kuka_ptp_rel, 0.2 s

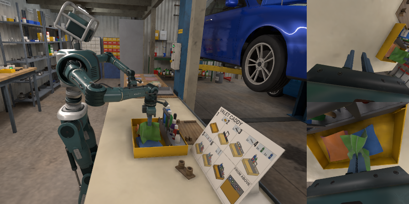R joints 64 63 -70 96 85 -83 31, 460 -329 132, 0 13 -99, 0 -99 -13, 3. L joints 99 67 -121 116 -79 42 -128, 414 214 134, 15 -48 -87, 20 -84 50, 22. Torso joints 491. Base. Camera 304 -1300 588, 17 93 -31, 99 -16 4

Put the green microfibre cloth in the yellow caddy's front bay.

R: PTP_REL {A1 -1.52, A2 1.21, A3 0.50, A4 -1.85, A5 1.97, A6 2.17, A7 -3.57}
R: GRIP(0.0)
